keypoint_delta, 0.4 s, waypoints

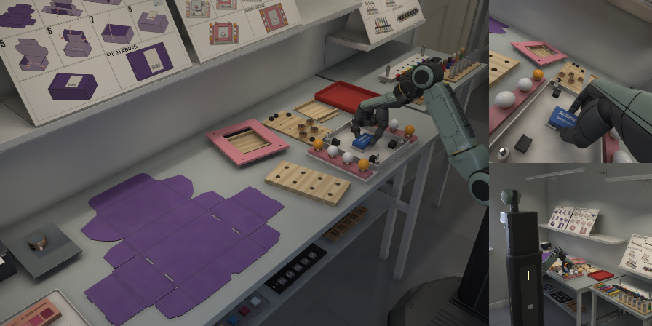R 367 780 1268, -15 98 -15, -71 0 71, 19, tips 19 32 148, 20 85 150, 8 54 76, -13 52 67. Base. Camera 1623, -1 57 82, 100 2 0

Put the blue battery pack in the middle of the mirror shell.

R500507500489500512511500490t501515496i502486497m500499502r500499500 B500500500
